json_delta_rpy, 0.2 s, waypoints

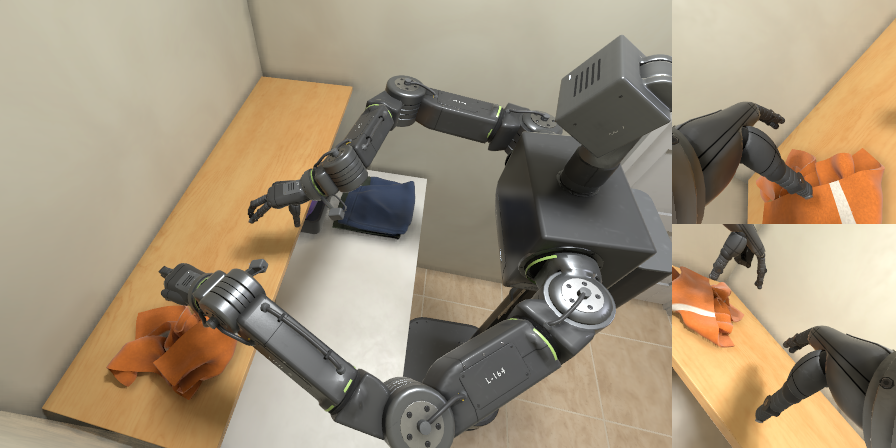R 615 75 536, 36 10 -93, 89 25 37, 81, tips 12 -10 103, 20 89 104, 6 90 105, -8 33 56, -18 33 50. L 715 265 550, 32 -10 -94, -90 29 -34, 81, tips 12 11 103, 20 -89 104, 5 -90 105, -9 -34 56, -18 -33 51. Base. Camera 384 490 1134, 13 -58 -81, -98 -19 -3

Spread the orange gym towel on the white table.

{"right": {"position": {"x": -1.6, "y": 0.4, "z": 1.2}, "rotation": {"roll": 0.0, "pitch": -0.1, "yaw": 0.0}, "thumb": {"thumb_x": 0.1, "thumb_y": 0.5, "thumb_z": 0.7}, "index": {"index_x": 0.4, "index_y": -0.2, "index_z": 0.6}, "middle": {"middle_x": 0.1, "middle_y": 0.2, "middle_z": 0.0}, "ring": {"ring_x": -0.1, "ring_y": 0.1, "ring_z": -0.3}, "little": {"little_x": -0.3, "little_y": 0.5, "little_z": 0.2}}, "left": {"position": {"x": -1.5, "y": 0.8, "z": 1.1}, "rotation": {"roll": 0.0, "pitch": -0.1, "yaw": 0.0}, "thumb": {"thumb_x": 0.0, "thumb_y": 0.2, "thumb_z": 0.4}, "index": {"index_x": -0.1, "index_y": -0.2, "index_z": -0.1}, "middle": {"middle_x": 0.1, "middle_y": -0.2, "middle_z": 0.0}, "ring": {"ring_x": -0.1, "ring_y": 0.0, "ring_z": 0.0}, "little": {"little_x": -0.3, "little_y": 0.5, "little_z": 0.1}}, "base": {"forward": 40.6, "left": -2.1, "turn_left": 2.1}}
